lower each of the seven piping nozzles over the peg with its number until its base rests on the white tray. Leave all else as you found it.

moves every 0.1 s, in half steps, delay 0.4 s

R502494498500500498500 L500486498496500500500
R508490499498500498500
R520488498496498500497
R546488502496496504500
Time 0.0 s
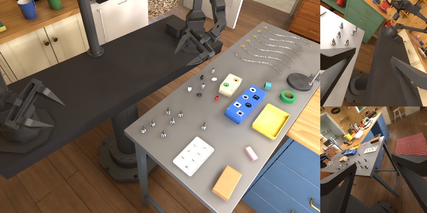C550 R433629351594529482475524406066 L525636427426539446434466566066

R576492508495492508496
R603500516493486511500
R624506524493482515497
R636512529493480517500
R640514533493480517500
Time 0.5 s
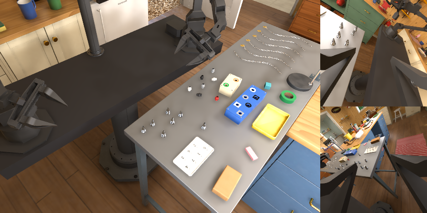C550 R436628351594529483476523406060 L525636427426539446434466566066

R642514533493480517500
R642514533493480517495
R644514532493480517500
R642514533491478517497
R642516533491478517500
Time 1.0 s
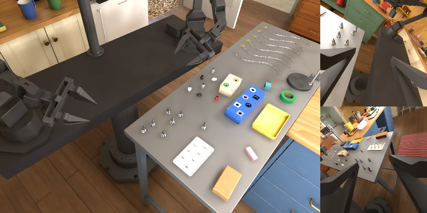C550 R458631356592539492485516402057 L525636427426539446434466566066

R640518535489478517497
R638520533489478517500
R636520531489478517497
R634518531489478517500
R636518533489478517497
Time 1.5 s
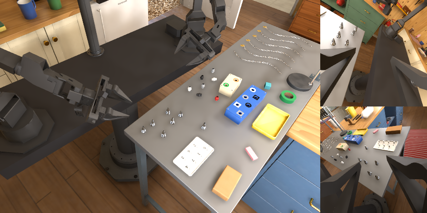C550 R484635362586550502496511401046 L525636427426539446434466566066

R634520533489478517500
R634522531489478517500
R632526529489478517500
R630530526489478517500
R626532526491480515500
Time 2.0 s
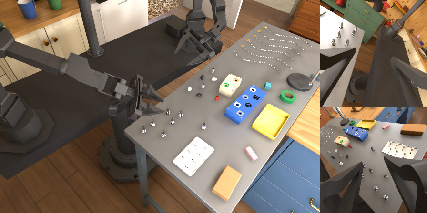C550 R509641368578561510509506401040 L525636427426539446434466566066

R620532526491482513500
R608530525493486509500
R593530519
R573528516
R555526512
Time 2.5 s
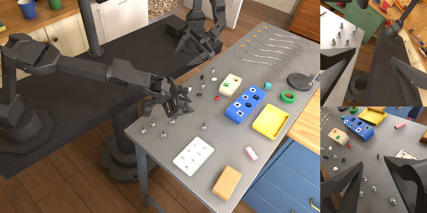C550 R533648374568572516522501402040 L525636427426539446434466566066

R535522509
R521518508500500496500
R512508505
hold
hold
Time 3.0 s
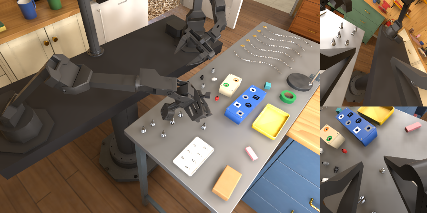C550 R549658377563576518527500404040 L525636427426539446434466566066

hold
R504486502500500496497
R500496496500498498497
R499510488500498500500
R495522482498496500500
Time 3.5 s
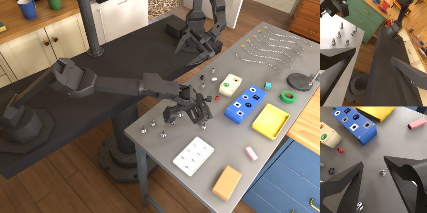C550 R550662377563576517526500404040 L525636427426539446434466566066

R496530476496496500500
R498532480
R499532486498498496500
R501532492
R502526496
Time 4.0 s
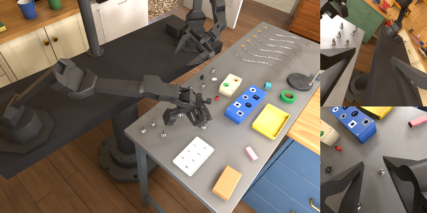C550 R549665376562576518528500404037 L525636427426539446434466566066

R502518496
R504508496500500498500
hold
hold
hold
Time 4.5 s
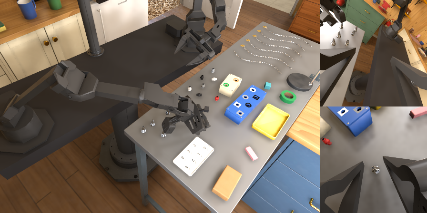C550 R549673374562576518530498405037 L525636427426539446434466566066

hold
R504482498500500496496
hold
R504482498500500496496
hold
R504482496500500496496
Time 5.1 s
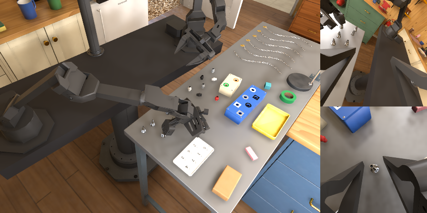C550 R549675374561577518530499405037 L525636427426539446434466566066

hold
R504482496500500496496
hold
R504482498500500496496
hold
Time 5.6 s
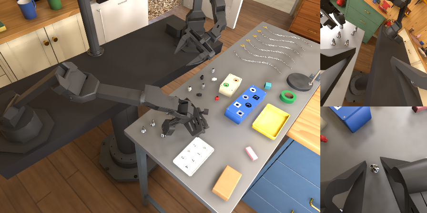C550 R549675374561577518530499405026 L525636427426539446434466566066

R504482498500500496496
hold
R504482496498502496496
hold
R504482496500502496497
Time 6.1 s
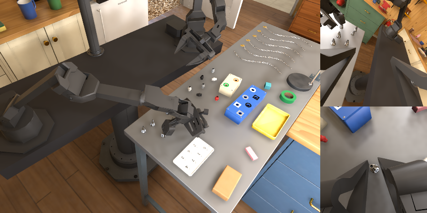C550 R549675374561577518530499405018 L525636427426539446434466566066

hold
R504482500500500496500
hold
hold
R508442499499500492500
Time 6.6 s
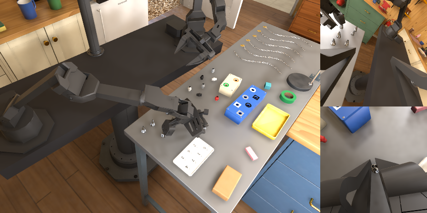C550 R549675374562577518530498405008 L525636427426539446434466566066

R510404497499500488500
R509372489499504488500
R510348475501508486500
R510352447501514488500
R511374419503516490500
R506400394503516490500
R505424384503516490500
R503454392503514492500
